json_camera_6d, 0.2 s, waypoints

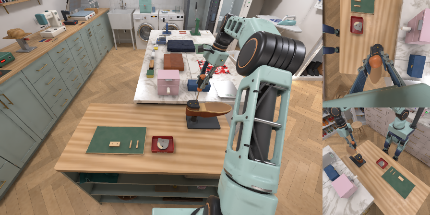R 214 -133 755, -23 71 67, -32 -70 63, 31. Base. Camera 765, 0 -72 -69
{"arm": {"position": [0.214, -0.133, 0.755], "rotation": [-0.919, 0.071, -0.387, -0.321, -0.703, 0.634], "gripper": 0.031}, "base": [0.000, 0.000, 0.000]}

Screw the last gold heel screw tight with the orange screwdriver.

{"arm": {"position": [0.213, -0.129, 0.758], "rotation": [-0.958, -0.282, -0.044, 0.185, -0.732, 0.655], "gripper": 0.000}, "base": [0.000, 0.000, 0.000]}
